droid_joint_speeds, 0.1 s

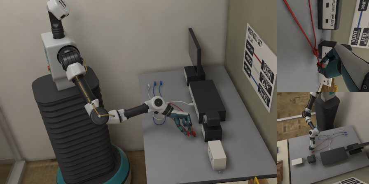R joints 7 44 87 0 -51 -7, 478 -620 53, 2 -74 -68, 100 5 -2, 1, tips 15 35 124, 16 56 126, 7 45 65, -10 42 58, -22 41 52. Torso joints 319. Base. Camera -130 -1701 1192, 26 78 -57, 92 -38 -10

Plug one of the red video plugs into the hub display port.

[0.20, 0.10, 0.40, 0.29, -0.91, -0.75, 1.00, 0.000, 0.000, 0.000, 0.000, 0.000, 0.000, 0.000, 0.000, 0.000, 0.000, 0.000, 0.000, 0.000, 0.000, 0.000, 0.000, 0.000, 0.000, 0.00]
